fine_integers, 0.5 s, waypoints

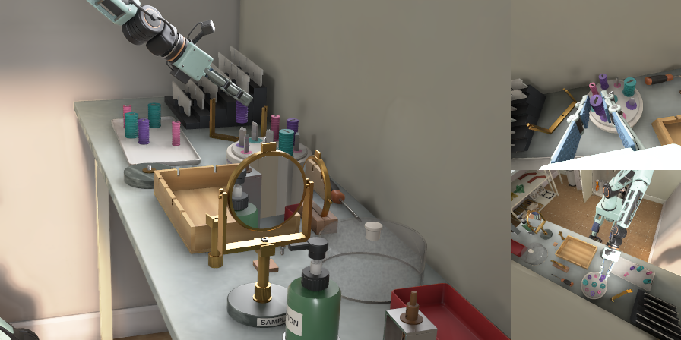R 665 253 167, 79 11 -60, 14 -99 0, 26. Base. Camera 190 -1550 678, 26 90 -35, 96 -26 3
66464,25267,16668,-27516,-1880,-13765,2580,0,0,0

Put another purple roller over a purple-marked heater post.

66790,24785,16102,-27678,-1406,-13846,1612,5,-1,-3
